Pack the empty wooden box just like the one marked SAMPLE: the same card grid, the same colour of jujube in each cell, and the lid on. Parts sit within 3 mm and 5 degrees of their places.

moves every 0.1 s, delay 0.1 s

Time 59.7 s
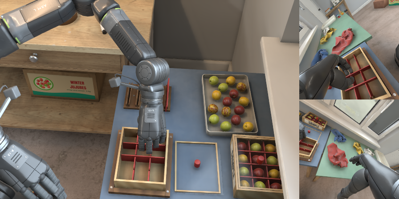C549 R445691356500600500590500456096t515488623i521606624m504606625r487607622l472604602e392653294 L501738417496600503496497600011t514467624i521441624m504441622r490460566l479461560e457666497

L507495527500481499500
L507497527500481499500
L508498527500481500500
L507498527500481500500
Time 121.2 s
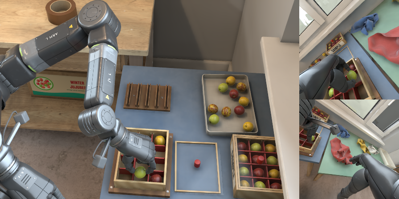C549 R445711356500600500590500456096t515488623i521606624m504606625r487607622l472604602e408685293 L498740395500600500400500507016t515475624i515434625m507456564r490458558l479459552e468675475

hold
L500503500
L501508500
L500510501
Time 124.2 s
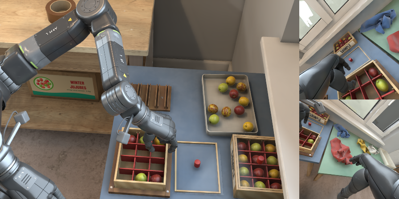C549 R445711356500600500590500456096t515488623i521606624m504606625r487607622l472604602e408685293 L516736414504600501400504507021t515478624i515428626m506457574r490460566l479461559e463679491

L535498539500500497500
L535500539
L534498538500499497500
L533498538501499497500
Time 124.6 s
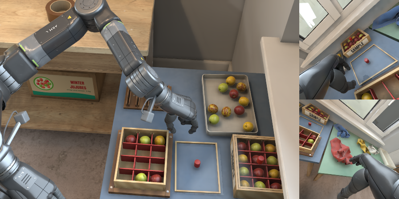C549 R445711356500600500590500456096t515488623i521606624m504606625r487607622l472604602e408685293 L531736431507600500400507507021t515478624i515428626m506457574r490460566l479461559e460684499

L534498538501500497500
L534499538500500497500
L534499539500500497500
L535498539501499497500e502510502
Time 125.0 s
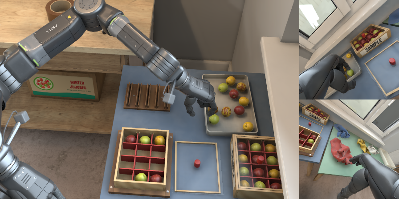C549 R445711356500600500590500456096t515488623i521606624m504606625r487607622l472604602e408685293 L547736448510599501401510507021t515478624i515428626m506457574r490460566l479461559e459687503

L535498538501499497500
L534499538500500497500
L534499537500500497500
L533501536500500497500
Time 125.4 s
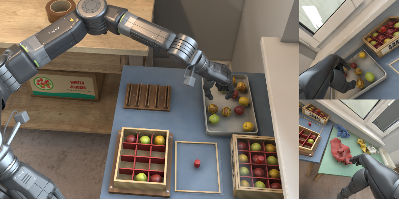C549 R445711356500600500590500456096t515488623i521606624m504606625r487607622l472604602e408685292 L560737462513599501401513506021t515478624i515428626m506457574r490460566l479461559e460690502

L531505534501500497500
L525509528501499497500
L517512519
L509511510500500498500
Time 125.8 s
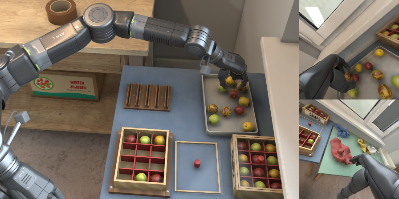C549 R445711356500600500590500456096t515488623i521606624m504606625r487607622l472604602e408685292 L574741477516599502401516506021t515478624i515428626m506457574r490460566l479461559e465695496

L502505503
hold
hold
hold
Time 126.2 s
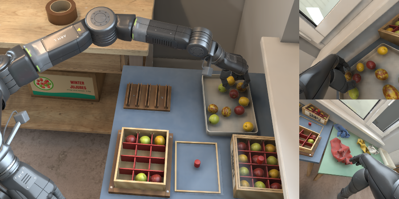C549 R445711356500600500590500456096t515488623i521606624m504606625r487607622l472604602e408685292 L575743478517598502402517506021t515478624i515428626m506457574r490460566l479461559e466696496

hold
hold
hold
L498498498
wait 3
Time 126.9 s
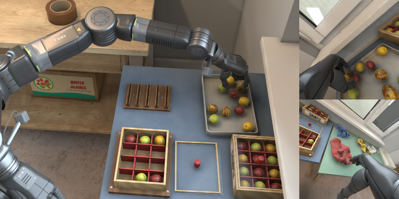C549 R445711356500600500590500456096t515488623i521606624m504606625r487607622l472604602e408685292 L575743477517598502402517506021t515478624i515428626m506457574r490460566l479461559e466696496

L498506500
L498513500
L498516500
L499514499
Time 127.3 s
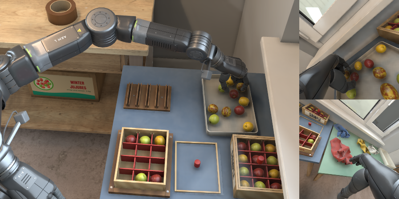C549 R445711356500600500590500456096t515488623i521606624m504606625r487607622l472604602e408685292 L575747477517598502402517506021t515478624i515428626m506457574r490460566l479461559e466697496

L498508499
L498501500
hold
hold
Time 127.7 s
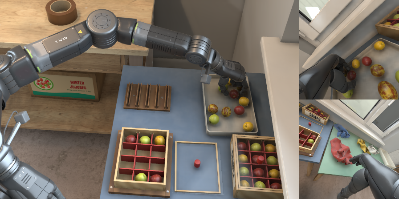C549 R445711356500600500590500456096t515488623i521606624m504606625r487607622l472604602e408685292 L575750477517598502402517506021t515478624i515428626m506457574r490460566l479461559e466698496

Lt500497500i500504500
Lt500495500i500506500
Li500506500
Lt500496500i500505500
Lt500497499i500505498
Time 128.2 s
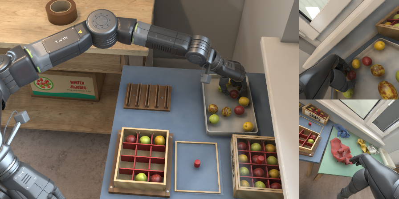C549 R445711356500600500590500456096t515488623i521606624m504606625r487607622l472604602e408685292 L575750477517598502402517506016t515475625i515431626m506457574r490460566l479461559e466698496

Lt500493498i501508497m500500497r500500497l501499498
L499497499i501508498
L499489499t501492499m501500497r500500497l501500497
L497478498m500500497r500500497l500500498
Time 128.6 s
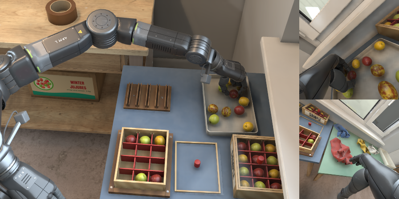C549 R445711356500600500590500456096t515488623i521606624m504606625r487607622l472604602e408685292 L575750477517598502402517506015t515475624i515433625m506457572r490460564l479461558e466698496

L491468494500500501500m500500497l500500498
L484465488500500502500m500500497r500500497l500500498
L474470479500500502500
L464480471500500503500m500500497r500499498l501499498
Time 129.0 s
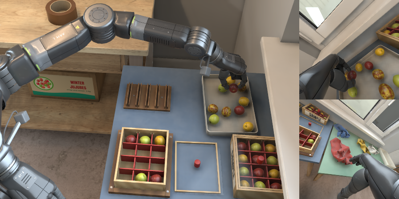C549 R445711356500600500590500456096t515488623i521606624m504606625r487607622l472604602e408685292 L570737474516599502401516506015t515475625i515433625m506457568r490460560l479461555e462691499

L459489468500500503500
L458495466500500503500
L458498466499500503500m500499499r500499499l500499499
L458499466499500504500
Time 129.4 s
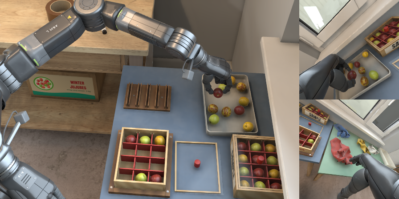C549 R445711356500600500590500456096t515488623i521606624m504606625r487607622l472604602e408685292 L553733460513599502401513506015t515475625i515433625m506457565r490459559l479460553e456687506

L457499465499501504500
L457499466500501503500
L457499466500500503500
L458499465500500504500
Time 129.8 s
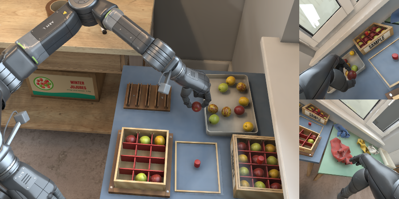C549 R445711356500600500590500456096t515488623i521606624m504606625r487607622l472604602e408685292 L535733446509600501401509506015t515475625i515433625m506456564r490458558l479459553e454684507

L458499465
L458499465499501503500
L458499466499501504500
L458501466e507490485
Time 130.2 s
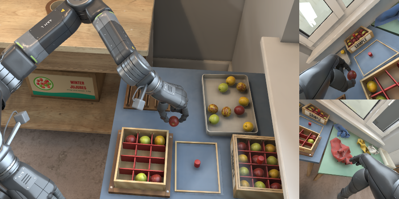C549 R445711356500600500590500456096t515488623i521606624m504606625r487607622l472604602e408685292 L518734431505600500400505507015t515475625i515433625m506456564r490458558l479459553e455679503

L460504468500500503500e509492483
L465509472500500503500
L476512480
L486515489500500502500
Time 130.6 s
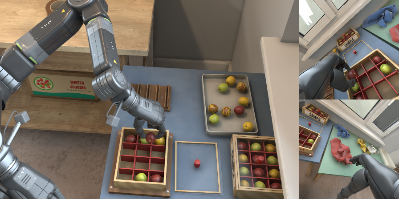C549 R445711356500600500590500456096t515488623i521606624m504606625r487607622l472604602e408685293 L503736420501600500400501507015t515475625i515433625m506456564r490458558l479459553e457676498

L493511495
hold
hold
hold
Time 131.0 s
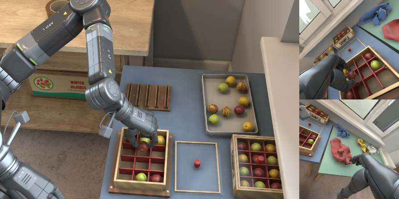C549 R445711356500600500590500456096t515488623i521606624m504606625r487607622l472604602e408685293 L499740417500600500400500507015t515475625i515433625m506456564r490458558l479459553e459676495

hold
hold
L500499501
hold
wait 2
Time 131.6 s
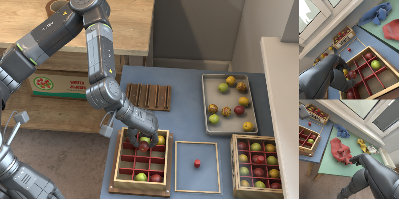C549 R445711356500600500590500456096t515488623i521606624m504606625r487607622l472604602e408685293 L500740417500600500400500507015t515475625i515433625m506456564r490458558l479459553e459676496

L499503500t500492498r500499499
L498507500
L498510500
L499509500
L499505500
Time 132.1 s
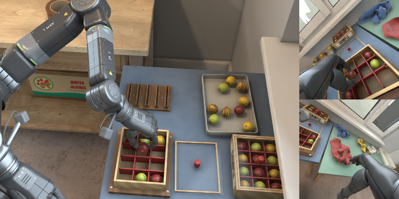C549 R445711356500600500590500456096t515488623i521606624m504606625r487607622l472604602e408685293 L499744417500600500400499507015t515474624i515433625m506456564r490457557l479459552e460677495

hold
hold
Lt500495499i501506499
Lt500498500i500502500
Lt500501500i500499500
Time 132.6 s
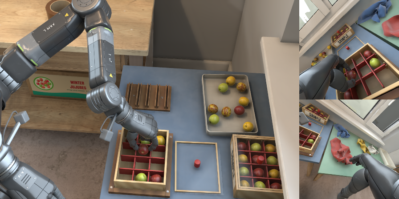C549 R445711356500600500590500456096t515488623i521606624m504606625r487607622l472604602e408685293 L499745417500600500400500507016t515475624i515432626m506456564r490457557l479459552e460678495

Lt500501500i500499500
Lt500502500i500498500
Lt500502500i500498500
Lt500503500i500497500m500500502r500501501l500500501
